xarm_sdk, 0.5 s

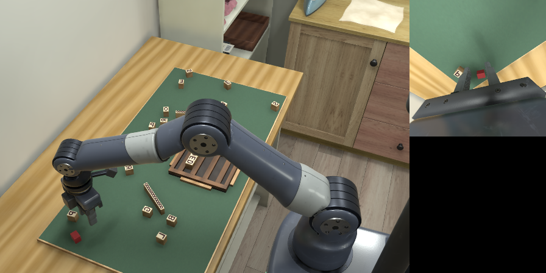R 657 122 81, 0 -1 -100, -88 48 -1, 35. Base. Camera 141 713 1079, 22 -68 -70, -95 -32 1
arm.set_servo_cartesian([657.4, 121.9, 81.3, -179.7, -0.3, -118.6])
arm.set_gripper_position(268)
base.move(0.0, 0.0, 0.0)

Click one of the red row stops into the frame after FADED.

arm.set_servo_cartesian([685.2, 167.3, 62.5, -180.0, -0.2, -122.4])
base.move(0.0, -0.1, 0.0)
